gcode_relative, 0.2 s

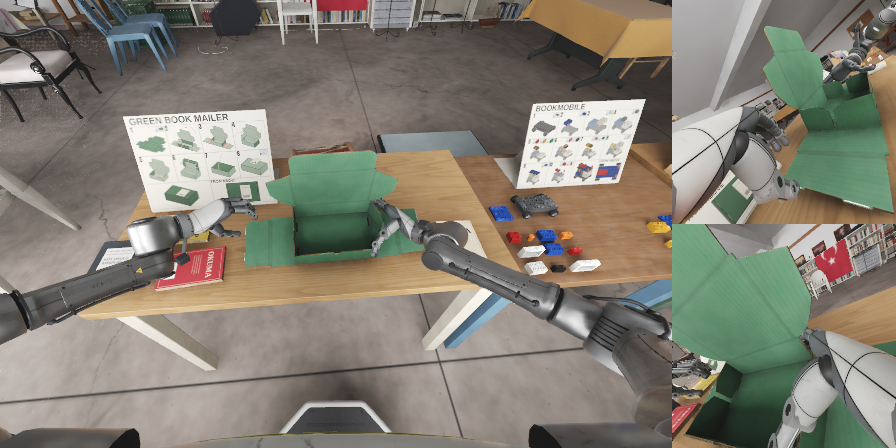R 619 -83 77, -4 91 -42, 100 6 4, 104, tips 6 -39 115, 25 142 112, 6 143 112, -11 143 109. L 630 262 76, 37 -42 -83, -54 63 -55, 53, tips 13 -16 134, 25 -86 135, 6 -85 135, -12 -87 131. Base. Head 0 50. Camera 128 0 681, 64 -1 -77, -1 -100 0

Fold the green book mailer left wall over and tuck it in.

T1 G91 G1 X-1.6 Y-0.1 Z2.5 A-0.1 B-1.7 C0.4 S103.7
T2 G91 G1 X4.3 Y1.8 Z-25.6 A-2.4 B-1.7 C-4.8 S53.6
